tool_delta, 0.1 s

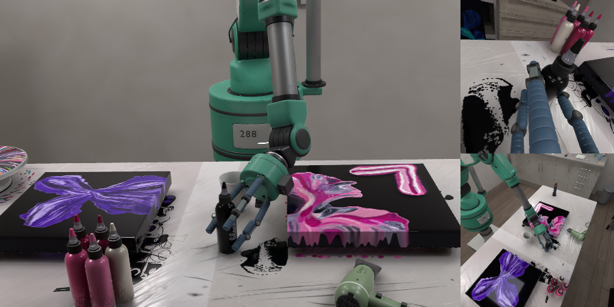R -42 585 1033, -54 39 -74, -60 -80 2, 61. Camera 640, -2 37 93, 100 6 0

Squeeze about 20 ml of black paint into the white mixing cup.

R509516489501501504497
